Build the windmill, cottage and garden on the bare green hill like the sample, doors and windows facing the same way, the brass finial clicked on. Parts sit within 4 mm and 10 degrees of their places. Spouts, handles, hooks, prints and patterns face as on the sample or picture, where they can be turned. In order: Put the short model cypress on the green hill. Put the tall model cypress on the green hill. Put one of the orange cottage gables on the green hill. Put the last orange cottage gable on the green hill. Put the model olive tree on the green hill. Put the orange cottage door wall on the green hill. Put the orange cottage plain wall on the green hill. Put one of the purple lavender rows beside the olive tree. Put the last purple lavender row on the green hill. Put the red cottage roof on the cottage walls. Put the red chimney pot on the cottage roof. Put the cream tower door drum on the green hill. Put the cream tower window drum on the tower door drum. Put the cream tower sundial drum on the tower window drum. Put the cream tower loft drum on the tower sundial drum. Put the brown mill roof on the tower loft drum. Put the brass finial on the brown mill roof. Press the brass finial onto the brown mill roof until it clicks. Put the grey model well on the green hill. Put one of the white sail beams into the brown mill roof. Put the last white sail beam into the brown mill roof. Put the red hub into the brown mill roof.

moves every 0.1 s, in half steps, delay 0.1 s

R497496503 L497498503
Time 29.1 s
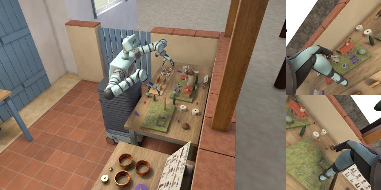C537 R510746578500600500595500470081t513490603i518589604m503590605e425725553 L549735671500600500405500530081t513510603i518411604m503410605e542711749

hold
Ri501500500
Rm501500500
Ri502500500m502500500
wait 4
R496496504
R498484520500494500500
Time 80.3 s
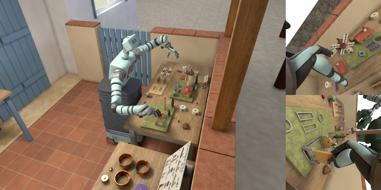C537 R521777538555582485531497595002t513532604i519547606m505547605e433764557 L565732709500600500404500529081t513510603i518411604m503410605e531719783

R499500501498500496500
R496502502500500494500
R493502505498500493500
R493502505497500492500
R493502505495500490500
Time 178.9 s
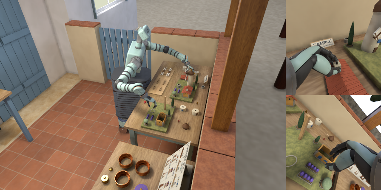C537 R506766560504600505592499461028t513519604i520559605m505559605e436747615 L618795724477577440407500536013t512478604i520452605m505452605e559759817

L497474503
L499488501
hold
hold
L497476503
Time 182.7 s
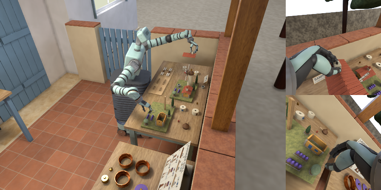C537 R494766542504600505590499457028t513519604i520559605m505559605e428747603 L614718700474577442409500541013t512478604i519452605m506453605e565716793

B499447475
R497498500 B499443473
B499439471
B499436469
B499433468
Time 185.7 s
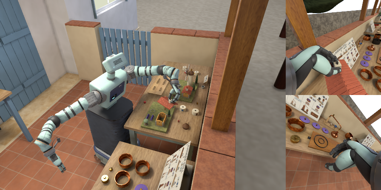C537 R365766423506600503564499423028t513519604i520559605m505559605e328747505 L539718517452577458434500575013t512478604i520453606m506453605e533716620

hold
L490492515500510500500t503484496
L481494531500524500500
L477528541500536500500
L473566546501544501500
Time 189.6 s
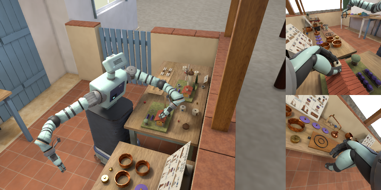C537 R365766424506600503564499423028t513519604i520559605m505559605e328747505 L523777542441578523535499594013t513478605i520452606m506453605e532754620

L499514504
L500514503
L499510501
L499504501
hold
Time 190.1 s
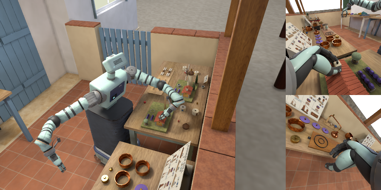C537 R365766424506600503564499423028t513519604i520559605m505559605e328747505 L523781542441578523535499594013t513478605i520452606m506453605e531756620

hold
L499498504t500488497i499504498m499506497
Lt500496499i500501499m499502499
Lt500501500i500499500m500499500
Lt500501500i500499500m500499500
Lt500502500i500498500m501498500
Lt500502500i500497500m500498500
Lt500505500i500493500m500493500
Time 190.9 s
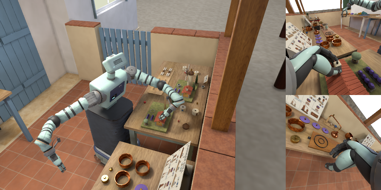C537 R365766424506600503564499423028t513519604i520559605m505559605e328747505 L523781542441578523535499594018t513481605i520450605m506450606e531756620

Lt500503500i500491500m500491500
Lt500501500i500494500m499491500
Lt500497500m499496500
L501494501t500498500i500497500m499497500
L508484500t500499500i500497500m500496500
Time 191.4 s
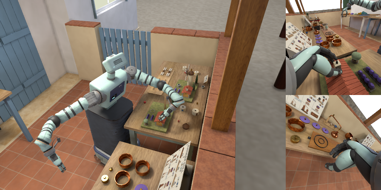C537 R365766424506600503564499423028t513519604i520559605m505559605e328747505 L523781542441578523535499594028t513482605i520442606m505441605e531756620

L517472496t500501500m500497500
L528460493503494497500m500499500
L536454492505484491500
L535462497509470487500
L531476501515462484500
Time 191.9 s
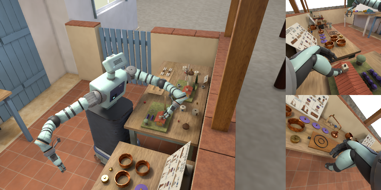C537 R365766423506600503564499423028t513519604i520559605m505559605e328747505 L530772540443580520527495596031t513482605i521439606m505439605e532749618

L530488505517458481500
L532494507517456481500
L532498509516458479500
L532502509516458479500
L529508510517456481500
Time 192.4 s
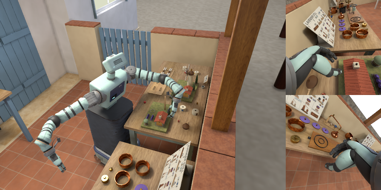C537 R365766424506600503564499423028t513519604i520559605m505559605e328747505 L540771540452587512484478596031t513483605i521439606m505439605e536742626

L528510511517456481500
L528508511517458481500
L528510511519458479500
L526512513517458478500
L525514511516458479500
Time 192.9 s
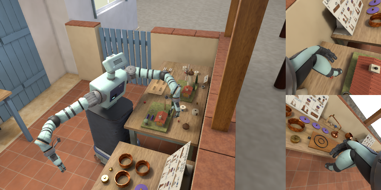C537 R365766424506600503564499423028t513519604i520559605m505559605e328747505 L548775543466593510442470576031t513483605i521439606m505439605e537736629

L525514511517458481500
L525514511517458481500
L525516511517456481500
L525518511519456479500
L522518511519458479500
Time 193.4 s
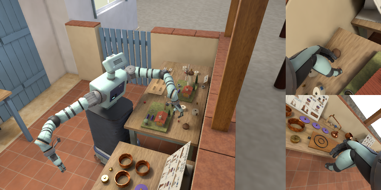C537 R365766424506600503564499423028t513519604i520559605m505559605e328747505 L556780545479597514412475540031t513483605i521439606m505439605e536730624

L519518512516458479500
L518522513516458479500
L516524512517458481500
L512526511517458481500
L508528512516462482500
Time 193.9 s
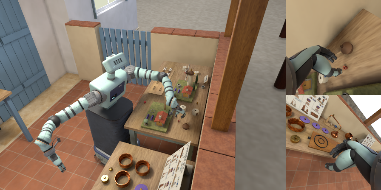C537 R365766424506600503564499423028t513519604i520559605m505559605e328747505 L562787548490596524401490497031t513483605i521439606m505439605e532729612

L505530512512472487500
L501528511508484491500
L499516510
L498502506500498500500
hold
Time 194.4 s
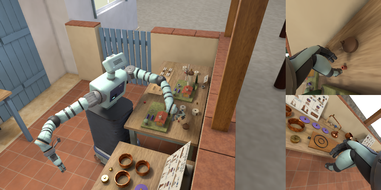C537 R365766424506600503564499423028t513519604i520559605m505559605e328747505 L563794550493595530402500479031t513483605i521439606m505439605e528733604

hold
L496516507t500499500i499501500m500501500
L497532513t500497500i499502500m500503500
L498534514t500495499i499503499m500502499
L497528513t500497500i500503500m500502500
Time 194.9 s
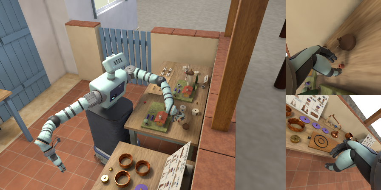C537 R365766424506600503564499423028t513519604i520559605m505559605e328747505 L563798552493595530402500478028t513481605i520440606m505440605e528735605

L496520510t500498500m500501500
L498516509t500494499i500503500m500503500
L498508506t500499500i500501500m500501500
Lt500495499i500503499m500503499
Lt500502500i501500500m500501500
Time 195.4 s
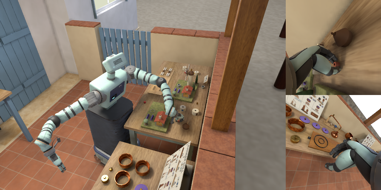C537 R365766424506600503564499423028t513519604i520559605m505559605e328747505 L562804553493595530402500478019t513475604i520445605m505444605e528738606

Lt500499500i500502500m500502500
Lt499498501i500503501m500504501
Li500504500
Lt500496500i500505500m500505500
Lt500495500i500506500m500506500
Lt500495500i500505500m500506500
Lt500500499i500506500m500501500
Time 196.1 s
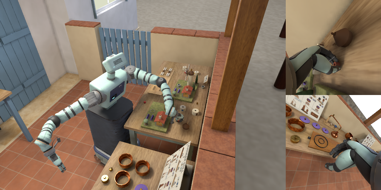C537 R365766424506600503564499423028t513519604i520559605m505559605e328747505 L562804553493595530402500478010t513472605i520450606m505450606e528738606

Lt500495498i499502499m500502498
Lt501489496i499504498m500504497
Lt502485495i498504497m500506497
L499496504t501488496i499504498m500505498
L499486504i499505498
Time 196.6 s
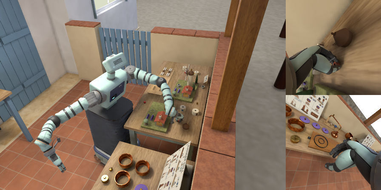C537 R365766424506600503564499423028t513519604i520559605m505559605e328747505 L562804553493595530402500478006t513470604i520452605m506451605e528738606

L500472503
L499464501
L497462503
L499474504
hold
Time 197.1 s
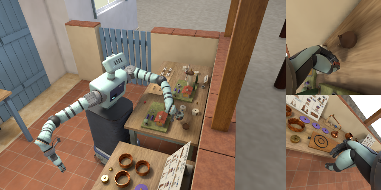C537 R365766424506600503564499423028t513519604i520559605m505559605e328747505 L562797553493595530402500478006t513470604i520452605m506451605e529734607

hold
hold
L493474502499504499500
L484448499497510497500e505460510
L464430495493516496500e507446519
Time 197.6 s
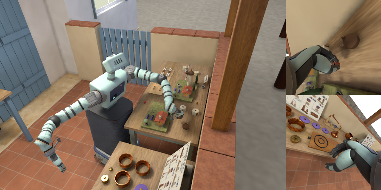C537 R365766423506600503564499423028t513519604i520559605m505559605e328747505 L562793553495595530402500481006t513470604i520452605m506451605e530732608

L444422491490522496500m499506497
L427424486490524496500t500489497i498506498m499507497
L417432482491524495500
L411440480493522496500t500489496m500506497
L409448478493518499500
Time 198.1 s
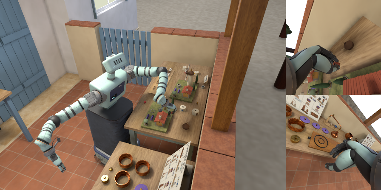C537 R365766424506600503564499423028t513519604i520559605m505559605e328747505 L544774549505598521400505502006t513470604i519452605m505452605e531716613

L409462478497510500500
L414480480500504500500
L438504485
L466522494
L486518501
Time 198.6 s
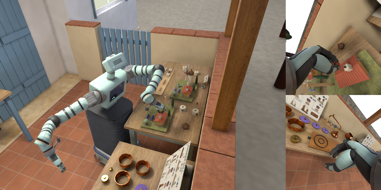C537 R365766423506600503564499423028t513519604i520559605m505559605e328747505 L523769543507598519401506509006t513470604i519452605m505452605e524706605

L497506503
hold
hold
L500498503495500503500
L500500503492500503500e513518512
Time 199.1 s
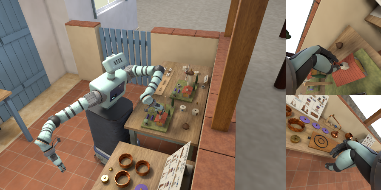C537 R365766424506600503564499423028t513519604i520559605m505559605e328747505 L522771543507598518401505509006t513470604i519452605m505452605e523708604

L502504504495500503500
L502504504
L500504503
L499504501
L497504503
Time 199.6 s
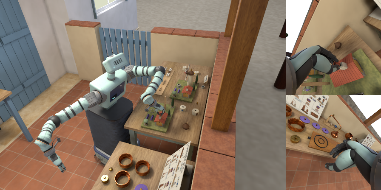C537 R365766424506600503564499423028t513519604i520559605m505559605e328747505 L522773543504599515400503509006t513470604i519452605m505452605e525710606

L499504504
hold
hold
Lt499489496
hold
hold
